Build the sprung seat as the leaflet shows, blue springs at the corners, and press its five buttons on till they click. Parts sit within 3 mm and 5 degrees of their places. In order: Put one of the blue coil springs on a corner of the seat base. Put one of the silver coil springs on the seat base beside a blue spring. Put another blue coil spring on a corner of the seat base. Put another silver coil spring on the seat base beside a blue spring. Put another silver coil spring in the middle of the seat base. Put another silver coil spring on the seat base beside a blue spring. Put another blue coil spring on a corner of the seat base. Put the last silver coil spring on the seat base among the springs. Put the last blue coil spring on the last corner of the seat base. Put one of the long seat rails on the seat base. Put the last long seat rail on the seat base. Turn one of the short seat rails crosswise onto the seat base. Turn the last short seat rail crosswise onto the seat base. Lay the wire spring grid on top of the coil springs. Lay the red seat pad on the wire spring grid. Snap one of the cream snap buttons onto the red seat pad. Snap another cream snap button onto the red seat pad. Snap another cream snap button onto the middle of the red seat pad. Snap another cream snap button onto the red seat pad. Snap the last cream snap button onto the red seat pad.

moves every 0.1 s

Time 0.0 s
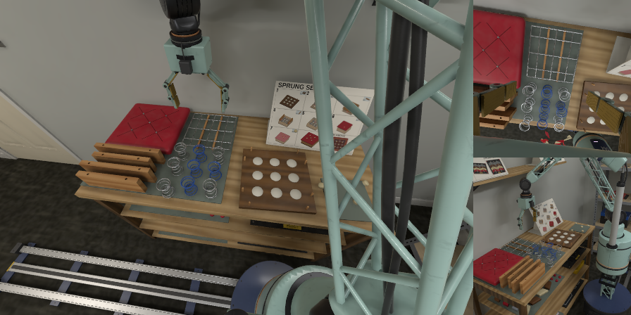C552 R462612398500600500599500486176e509461312 E507553

hold
R500501499
R501502497
R503505491
R506510483500500500460
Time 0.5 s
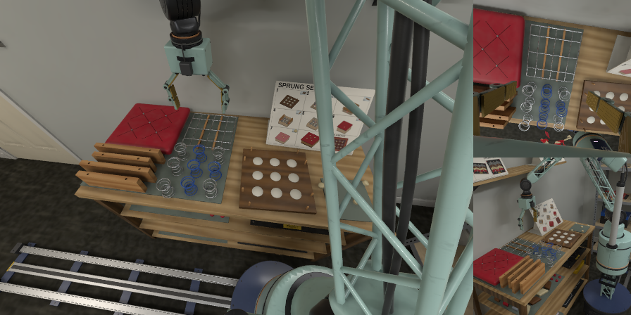C552 R463613396500600500599500486176e509460311 E507553

R509517473500500500460
R512522465500500500460
R515525459500500500460
R516527455500500500460
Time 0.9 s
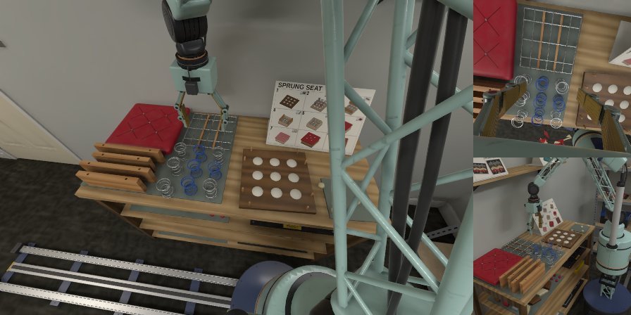C552 R468622382500600501599500486134e511457306 E507553

R515527455499500500460
R515526456499500500460
R513522463499500499463
R511517471
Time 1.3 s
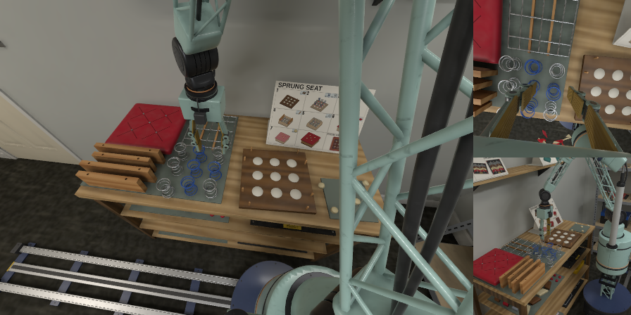C552 R474633363500600502599500486080e511455301 E507553

R506511482
R504506490498500500500
R501502496
hold
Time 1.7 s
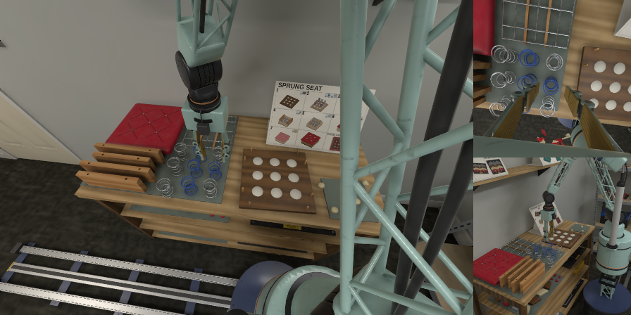C552 R476636358500600501599500486071e511454300 E507553

hold
hold
hold
R501500500
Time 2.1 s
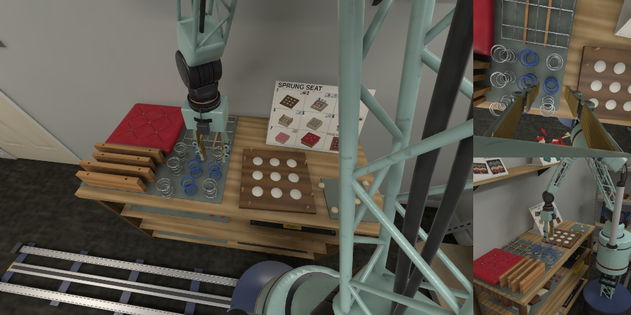C552 R476636358500600500599500486071e511455301 E507553

R502500500 B500501501
R503500501 B500502501
R504500501 B500503502
R505500501500501500500 B500503502
